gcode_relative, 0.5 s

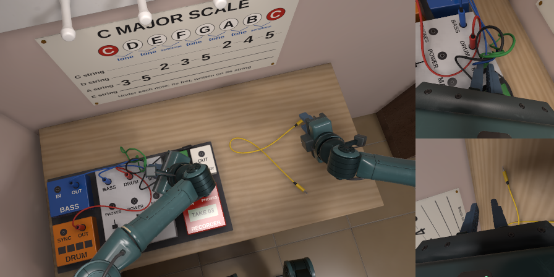R 584 -160 132, 70 1 -71, -71 -13 -70, 26. L 558 275 96, 39 58 -72, 84 -55 1, 8. Base. Camera 347 155 1039, 27 -5 -96, -23 -97 -1

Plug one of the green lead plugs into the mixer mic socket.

T2 G91 G1 X0.1 Y0.4 Z-1.5 A0.0 B0.0 C0.0 S0.0
